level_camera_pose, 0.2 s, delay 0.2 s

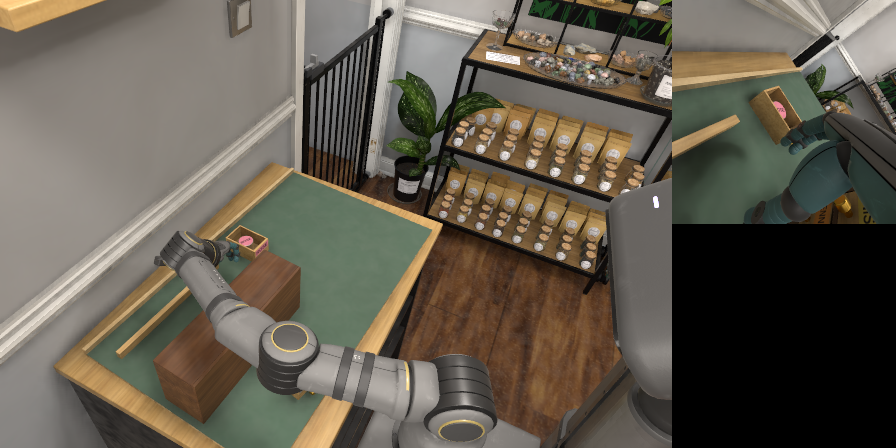R -201 857 757, 11 99 6, 32 -9 94, 70, tips 13 -2 104, 18 81 106, 3 81 105. Base. Camera 939, 5 68 74, 100 -7 0
R450714439511599506532491594070t500500500i500500500m500500500 B500500500

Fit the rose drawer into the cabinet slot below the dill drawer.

R452715446511598515549482585071
